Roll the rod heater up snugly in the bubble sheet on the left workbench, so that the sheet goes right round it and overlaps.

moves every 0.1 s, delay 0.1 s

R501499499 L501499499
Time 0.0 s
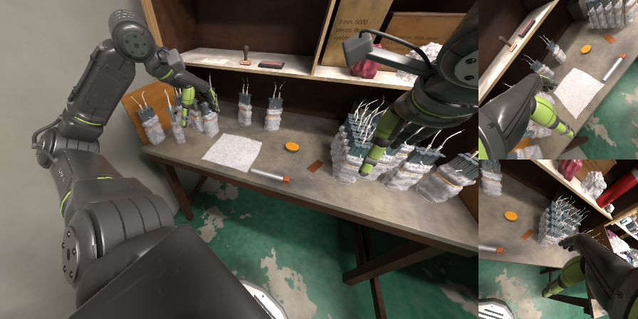C544 R567550309500600500568500573096t515488623i521606624m504606625r487607622l472604602e603514235 L474558360501600500432500426096t515512623i521394624m504394625r487393622l472396602e404560322

hold
R501497499
R500495499e499495501 Le498499497
R500493499e499492501 L500499499e497498496
R500491499e500491501 Le497497495
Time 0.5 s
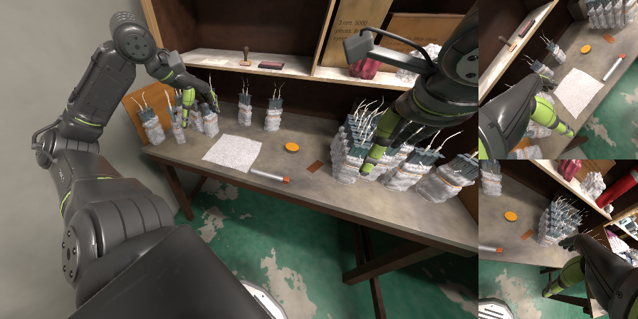C544 R567550309500600500568500573096t515488623i521606624m504606625r487607622l472604602e603514235 L474560360501600500432500426096t515512623i521394624m504394625r487393622l472396602e404561321

R501489499e500490501 Le497497495
R501487499e500488501 L501500499e497496494
R501486499e499486501 Le496495493
R500484499e499484501 Le496493492
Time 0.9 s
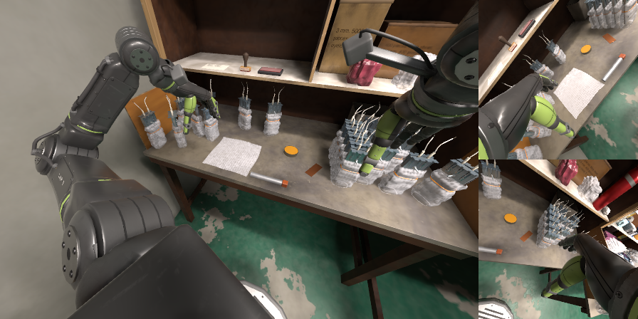C544 R567550309500600500568500573096t515488623i521606624m504606625r487607622l472604602e603514235 L474566360500600500432500426096t515512623i521394624m504394625r487393622l472396602e402564319

R500482499e499482501 Le496493492
R501481499e499481501 Le496492491
R501480499e499481501 Le495491490
R501479499e499480501 Le495490490
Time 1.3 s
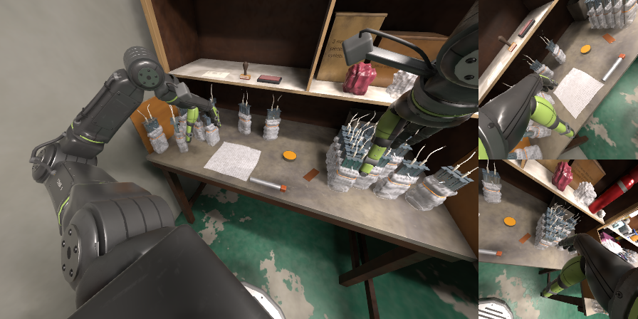C544 R567550309500600500568500573096t515488623i521606624m504606625r487607622l472604602e603514235 L474574360500600500432500426096t515512623i521394624m504394625r487393622l472396602e401568315

R500479499e499479501 Le496489490
R500478499e499478501 Le496488489
R500477499e499478501 Le496488489
R501477499e499478501 Le496487489
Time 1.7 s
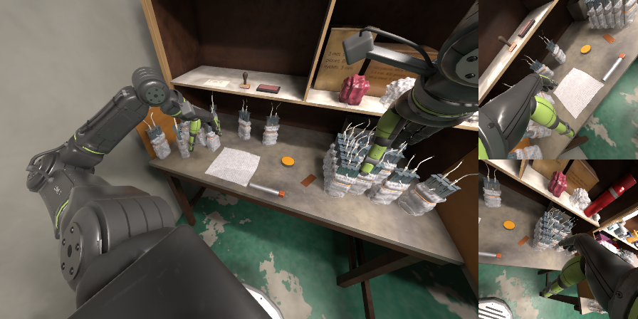C544 R567550309500600500568500573096t515488623i521606624m504606625r487607622l472604602e603514235 L474583360500600500432500426096t515512623i521394624m504394625r487393622l472396602e399572311

R501477499e499478500 Le496486489
R501477499e499479500 Le497487490
R500478499e499479501 Le497487491
R500478498e499479501 L501498498e497486491
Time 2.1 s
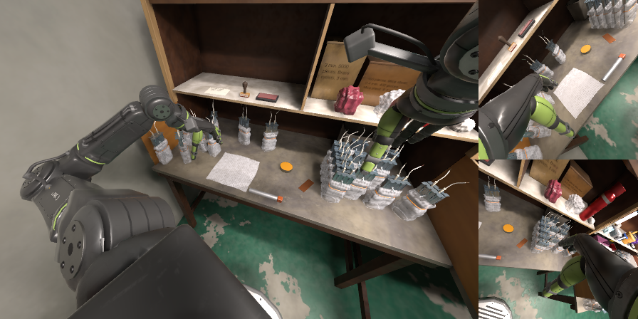C544 R567549309500600500568500573096t515488623i521606624m504606625r487607622l472604602e603514235 L474592360500600500432500426096t515512623i521394624m504394625r487393622l472396602e397575307

R500479498e500480501 Le497485491
R501480499e500480501 Le497485491
R501482499e500480501 Le497484491
R500483499e500481501 Le498485492
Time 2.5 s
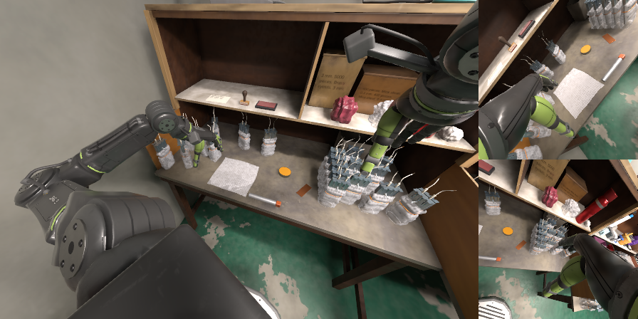C544 R567550309500600500568500573096t515488623i521606624m504606625r487607622l472604602e603514235 L474601360500600500432500426096t515512623i521394624m504394625r487393622l472396602e396577303

R500485498e500484501 L500498499e498487493
R500486498e499487501 Le499489495
R501488498e499489501 Le499491496
R500489499e499491501
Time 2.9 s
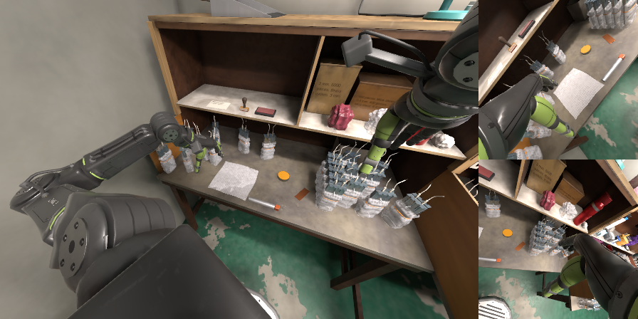C544 R567551309500600500568500573096t515488623i521606624m504606625r487607622l472604602e603515235 L474608360500600500432500426096t515512623i521394624m504394625r487393622l472396602e396578301

R500492499e499493501
R500494498e499495501
R500495498e499496500
hold
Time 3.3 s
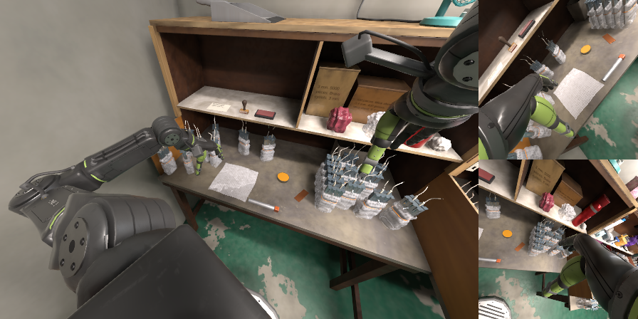C544 R567551309500600500568500573096t515488623i521606624m504606625r487607622l472604602e603514235 L474610360500600500432500426096t515512623i521394624m504394625r487393622l472396602e396579300

hold
L508512507500496500500t500497501i500503501m500504500r500504500l500502501e506506508
L517526515500492499500t500489501i500512501m500512500r500512500l500509505e510503518
L523534521501489499500t500488501m500512500r500512500
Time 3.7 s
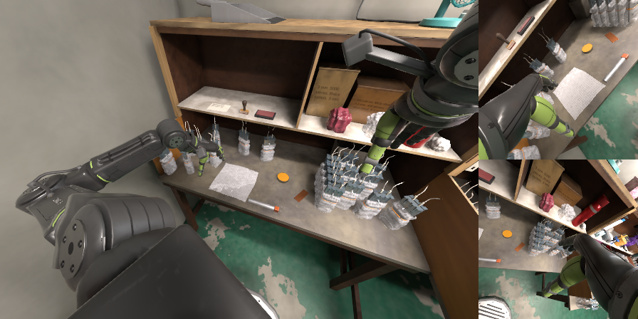C544 R567551309501600500568500573096t515488623i521606624m504606625r487607622l472604602e603514235 L477616363500600500437500423094t515508624i521399626m504399625r488398622l472399604e398580304

R501500499 L524537522501488500500t500488500i500511500m500512500r500512500l501507503
L519528517501491500500t500489500i500511500m500512500r500512500l501511503
L513518511501494499500t500488500i500512500m500512500r500512500l500512502
L510514507501495499500t500487500i500511500m500512500r500512500l499512501
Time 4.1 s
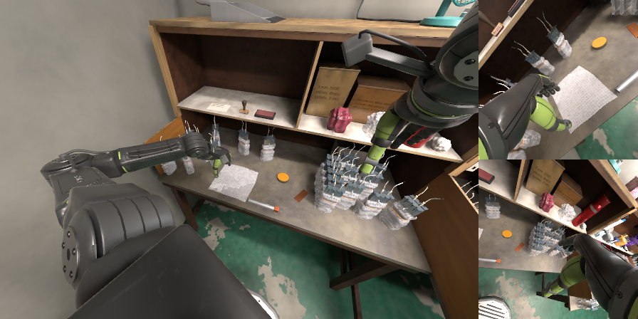C544 R567551309500600500568500573096t515488623i521606624m504606625r487607622l472604602e603514235 L485629371500600500448500415062t515492625i521415626m504415625r488415622l473414610e403573316

L509513506500495500500t500489500i500511500m500512500r500512500
L509513507500495500500t500490500i500505500m500505500r500505500l500507499e513488519
L509516511501495500500t500498500i500506500m500505500r500505500l500502499e512517508
L513521513501494499500t500497500m500503500r500503500l500503500
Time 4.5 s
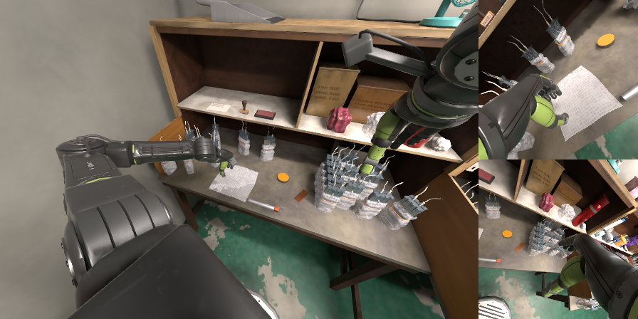C544 R567551309500600500568500573096t515488623i521606624m504606625r487607622l472604602e603514235 L489636376500600501455501411041t515481625i521425626m504425625r488424622l472424609e408572323

L516522512500493499500m500502500l500501500
L511513507t501488498i500507499m500503499
Lt500496499i500503499m500502499
Lt500501500i500499500m500501500
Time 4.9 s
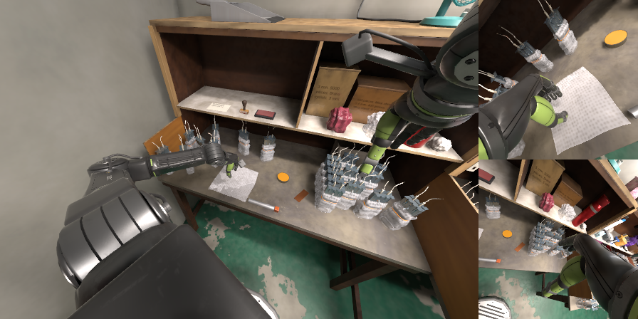C544 R567551309500600500568500573096t515488623i521606624m504606625r487607622l472604602e603514235 L493643379501600500460500408028t516473623i521432625m504429625r488427622l472425609e414585323

L499498498501500500500m500499501
hold
hold
hold
hold
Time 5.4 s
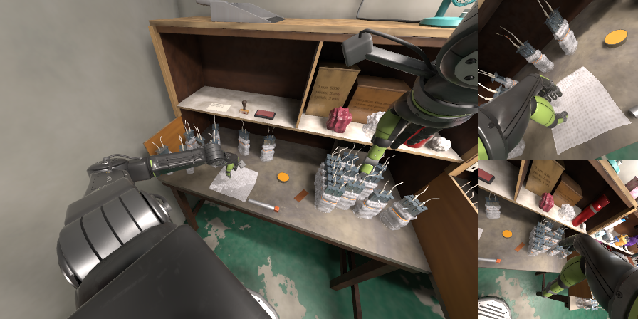C544 R567551309500600500568500573096t515488623i521606624m504606625r487607622l472604602e603514235 L493643379501600501460501408035t515478624i521428625m504428626r488427622l472425609e414585323

L501498498
L500497497
hold
hold
hold
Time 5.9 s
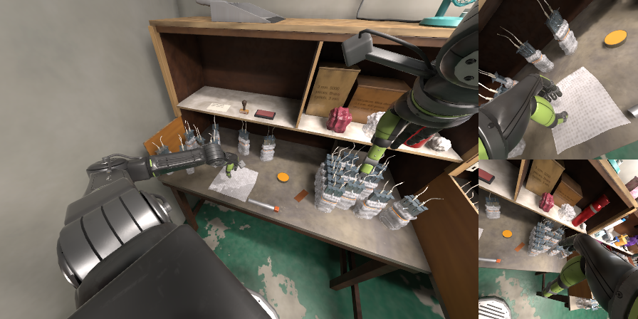C544 R567551309500600500568500573096t515488623i521606624m504606625r487607622l472604602e603514235 L493642379501600501460501408035t515478624i521428625m504428626r488427622l472425609e414585323

L502503498
L503508497
L503514497500499500500
L503517497
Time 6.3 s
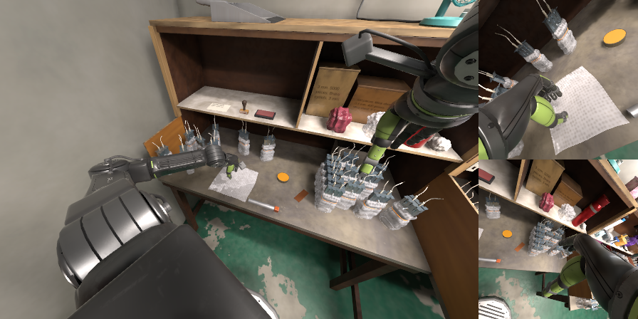C544 R567551309500600500568500573096t515488623i521606624m504606625r487607622l472604602e603514235 L494645378500600501461501408035t515478624i521428625m504428626r488427622l472425609e415588322

L503520497
L502522498
L501523498
L501521498
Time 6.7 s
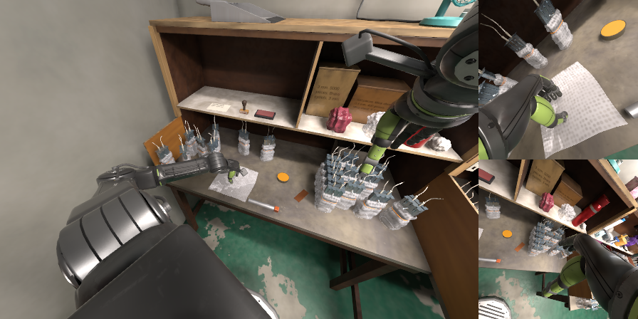C544 R567551309500600500568500573096t515488623i521606624m504606625r487607622l472604602e603514235 L495655378501600501461501408035t515478624i521428625m504428626r488427622l472425609e418595319

L500516498
L500510499
L499506498
hold
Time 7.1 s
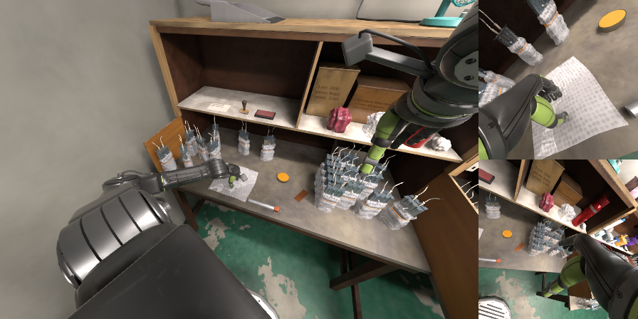C544 R567551309500600500568500573096t515488623i521606624m504606625r487607622l472604602e603514236 L495660378501600501461502408035t515479624i521429625m504429625r488427622l472425609e419597319

hold
L496504492499499501500
L493502484499498501500
L491502479500497500500t499501501
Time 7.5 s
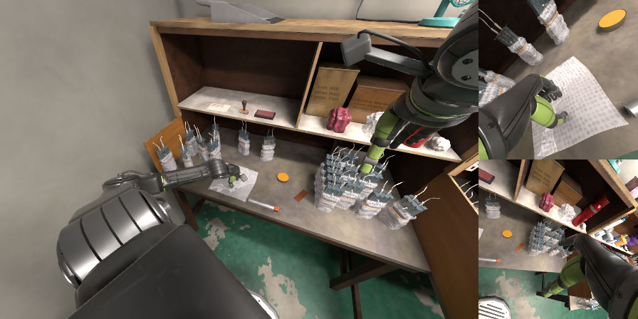C544 R567551309500600500568500573096t515488623i521606624m504606625r487607622l472604602e602514236 L494660377500600501462501408035t515477624i521427625m504428625r488427622l472425609e417597318

L490502478
L489502478499498501500
L489502479499498501500t500504501
L491502481
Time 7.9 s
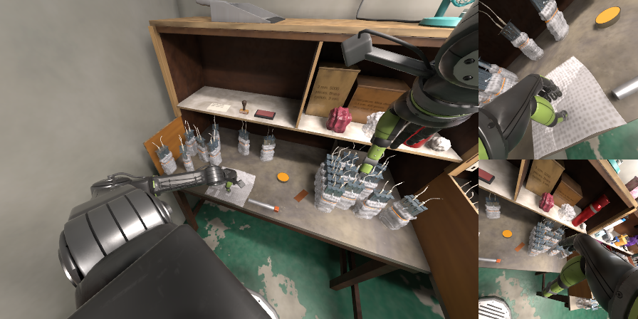C544 R567551309500600500568500573096t515488623i521606624m504606625r487607622l472604602e603514235 L490660369501600502465502406033t515476624i521427625m504427625r488427622l472425609e412595314

L492502483t500504500e491492496
L493502487t500504500
L495502490t500505500i500501500
hold
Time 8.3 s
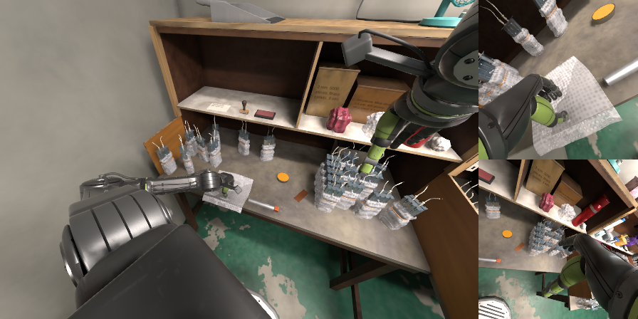C544 R567551309500600500568500573096t515488623i521606624m504606625r487607622l472604602e603514235 L488660363500600502465502406035t515477624i521427625m504427625r488427622l472425609e409592312

L499500496m499501500
L500489496
L502475496
L508464494t500499500
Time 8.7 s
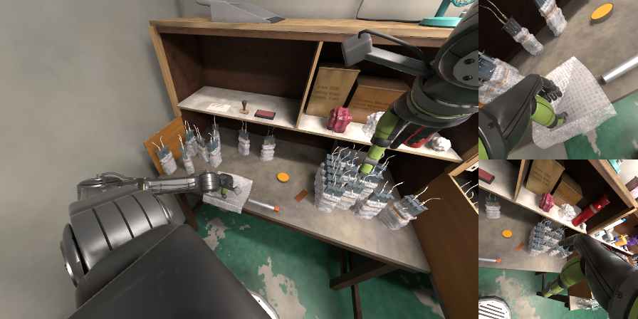C544 R567551309500600500568500573096t515488623i521606624m504606625r487607622l472604602e603514235 L488657362500600501465501406037t515481625i521428625m503428625r488427622l472425609e408589313

L514461491m501500500
L524468485t500498500
L533478480t500498500
L539488476501501499500
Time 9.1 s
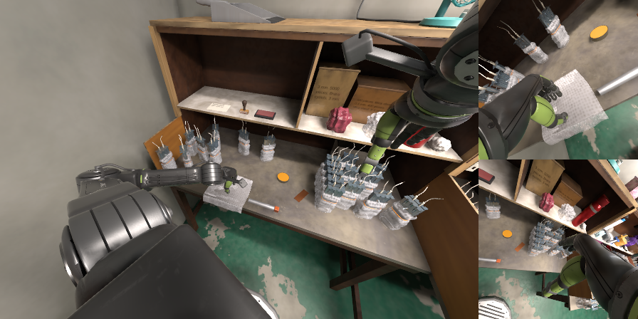C544 R567551309500600500568500573096t515488623i521606624m504606625r487607622l472604602e603514235 L496643357500600501466501406036t515479625i521428625m504428625r488427622l472425609e413592317

L541494476
L542496475
L541496475501501500500
L536497477
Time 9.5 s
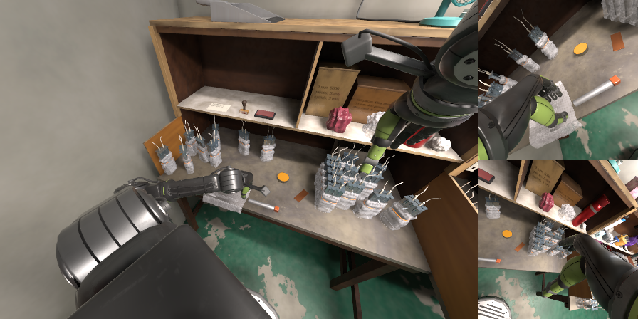C544 R567551309500600500568500573096t515488623i521606624m504606625r487607622l472604602e603514235 L513641347501600502465502406035t515478625i521428625m504428625r488427622l472425609e431609317

L529498482501500500500
L516498489
L505498496
hold
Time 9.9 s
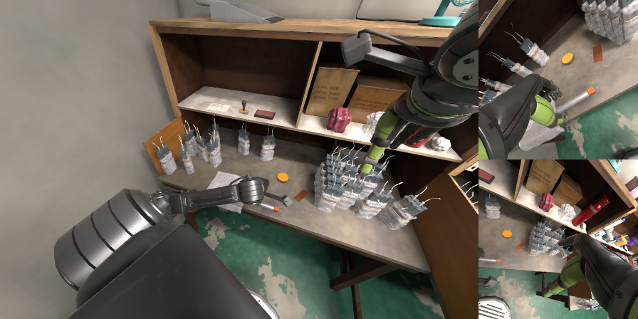C544 R567551309500600500568500573096t515488623i521606624m504606625r487607622l472604602e602514235 L523640341501600504465504407035t515478625i521428625m504428625r488427622l472425609e440614316

hold
hold
hold
L500500498
hold
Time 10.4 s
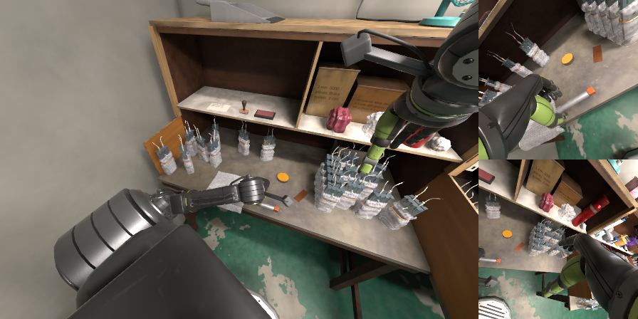C544 R567551309500600500568500573096t515488623i521606624m504606625r487607622l472604602e602514235 L523640341501600503465503407035t515478625i521428625m504428625r488427622l472425609e440614316

L500500499
hold
hold
hold
L503504502500501499500
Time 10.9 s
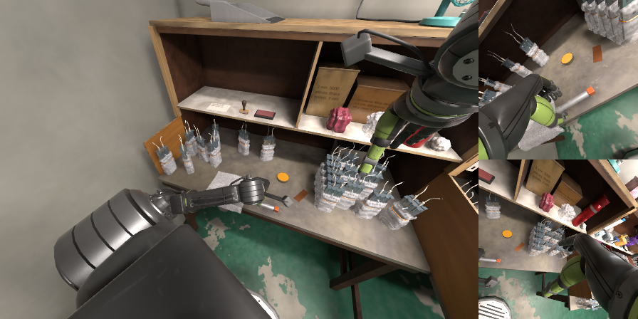C544 R567551309500600500568500573096t515488623i521606624m504606625r487607622l472604602e602514235 L523641341501600503464503407035t515478625i521428625m504428625r488427622l472425609e440614316

L507510506499501498500
L508515508499501498500e499499501
L508518507499502497500
L506521505499502497500
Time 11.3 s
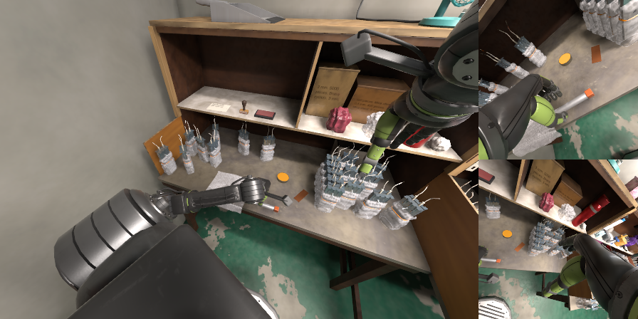C544 R567551309500600500568500573096t515488623i521606624m504606625r487607622l472604602e602514235 L526646344503600502463503407035t515478625i521428625m504428625r488427622l472425609e440614316

L505524504499501498500
L504524502
L502522500
L500517500
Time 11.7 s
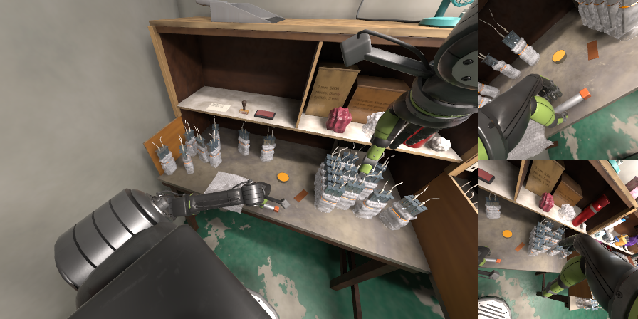C544 R567551309500600500568500573096t515488623i521606624m504606625r487607622l472604602e602514235 L528657346506600500461502408035t515478625i521428625m504428625r488427622l472425609e440616313

L500511499
L500505499
hold
Lt501500500
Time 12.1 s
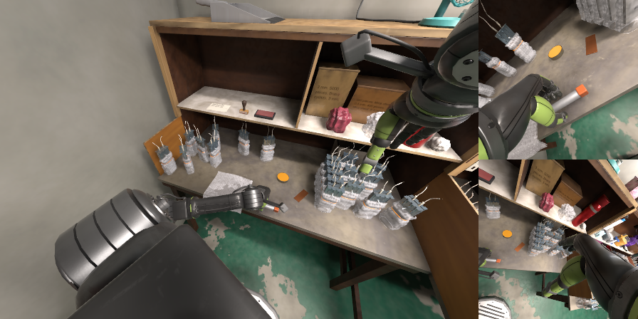C544 R567551309500600500568500573096t515488623i521606624m504606625r487607622l472604602e602514236 L529661346506600500461503408035t514478624i521428625m504428625r488427622l472425609e440617312

hold
L500501499t501495500i500505500m500505500r500505500l500505500
L500500499
Li500505500m500505500r500505500l500505500
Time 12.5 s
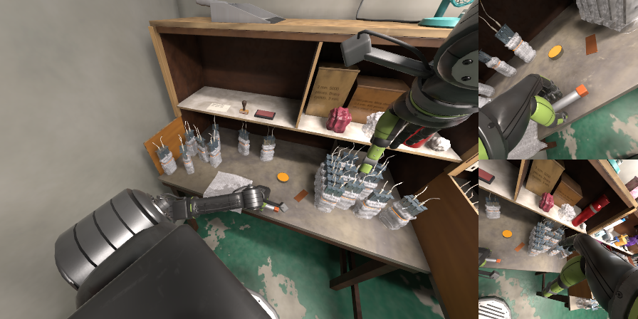C544 R567551309500600500568500573096t515488623i521606624m504606625r487607622l472604602e602514236 L528661346506600500461502408031t515478625i521432626m504432625r488431622l472429609e440617312

L500499499t500494500i500505500m500505500r500505500l500505500
Lt500494500i500505500m500505500r500505500l500505500
Lt500494500i500506500m500505500r500505500l500505500
Lt500494500i500506500m500505500r500505500l500505500
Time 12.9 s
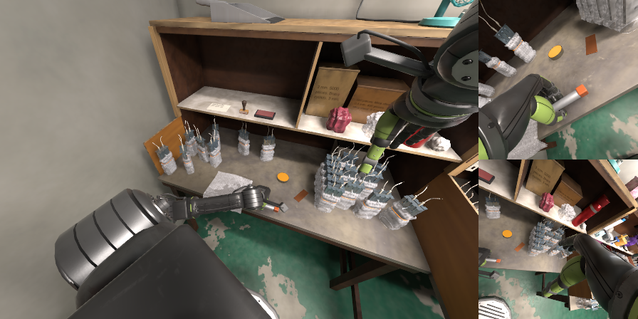C544 R567551309500600500568500573096t515488623i521606624m504606625r487607622l472604602e602514235 L528661346506600500462502408019t515472625i521437626m504437626r488437622l472435609e440617312

Lt500494500i500500499m500506500r500505500l500505500
Lt500497499i500501499m500501499r500506500l500506500
Lt501491497i500505498m500502498l500505500
Lt501484495i500509498m500503498r500503499
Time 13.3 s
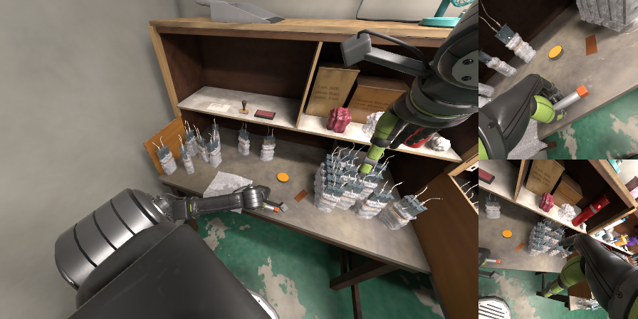C544 R567551309500600500568500573096t515488623i521606624m504606625r487607622l472604602e602514235 L528661346506600500461503408017t515471625i521439625m504440625r487441622l472442609e440617312

Lt502480493i499510497m500504498r500504499
hold
Lt501481494
Li500510497r501504498
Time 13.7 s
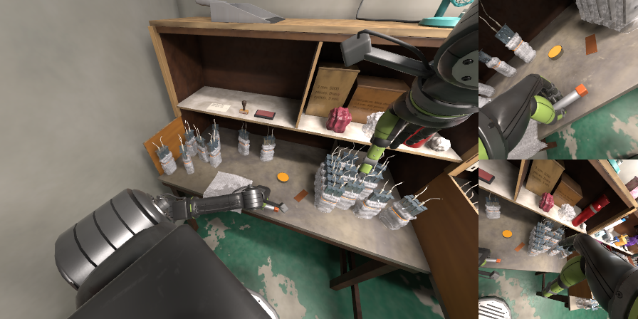C544 R567551309500600500568500573096t515488623i521606624m504606625r487607622l472604602e602514235 L528661346506600500461503408015t515469624i520439625m504440625r487442622l472443609e440617312

Lr501505498
L500497499r501504498
L498486500
L496472501
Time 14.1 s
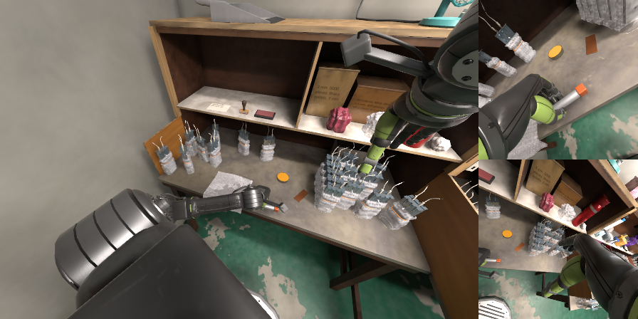C544 R567551309500600500568500573096t515488623i521606624m504606625r487607622l472604602e602514235 L528659346506600500461503408015t516469624i521439626m504440625r487442622l472443609e439616312

L490464504
L481464508e483481515
L468475513500501500500
L457489518t499482495i499511497r500502499
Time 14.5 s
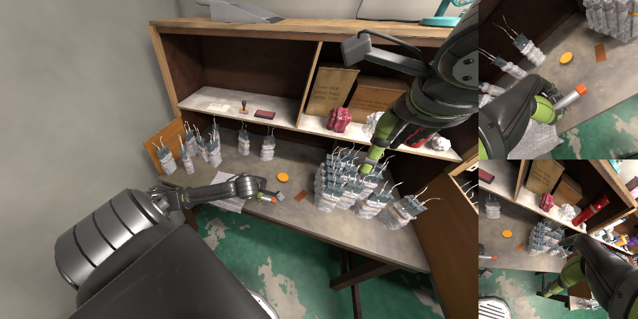C544 R567551309500600500568500573096t515488623i521606624m504606625r487607622l472604602e602514235 L519646350506600501461503408015t516469624i521439626m504440625r488442622l472443609e431608317

L452498520
L452501520
L456504519
L460508517e471457501
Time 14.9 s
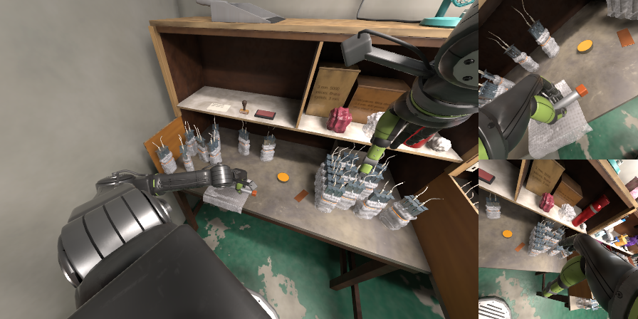C544 R567551309500600500568500573096t515488623i521606624m504606625r487607622l472604602e603514235 L499646359506600500461503408015t515469625i520439626m504440625r487442622l472443609e412591317

L466510515
L473509512
L484505506
hold
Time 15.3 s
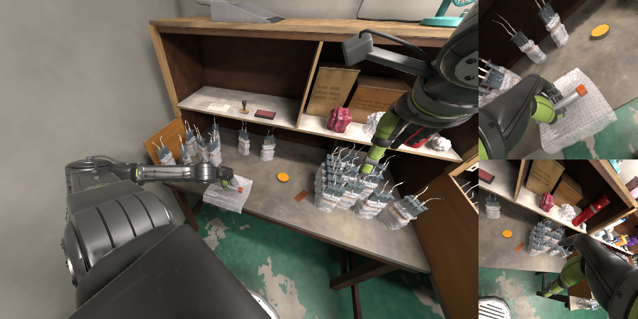C544 R567551309500600500568500573096t515488623i521606624m504606625r487607622l472604602e603514235 L488651365506600500461503408015t515469625i520439626m504440625r487442622l472443609e406579317

hold
Lt499483494i500512495m500503499
hold
L500501499
